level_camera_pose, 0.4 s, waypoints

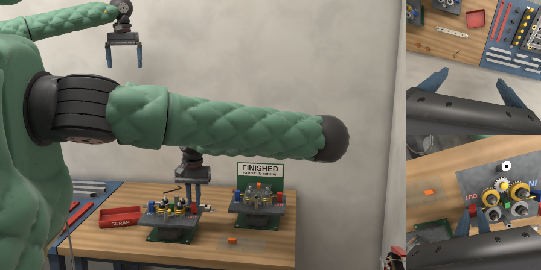R -46 603 1409, 0 100 0, -98 0 20, 17. L -304 179 1759, 0 100 0, -98 0 19, 110. Base. Camera 718, -1 26 97, 100 3 0
R488651602500600500402500520017 L424545690500600500402500519110 B500500500

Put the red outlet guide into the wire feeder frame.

R489652602500600500402500520000
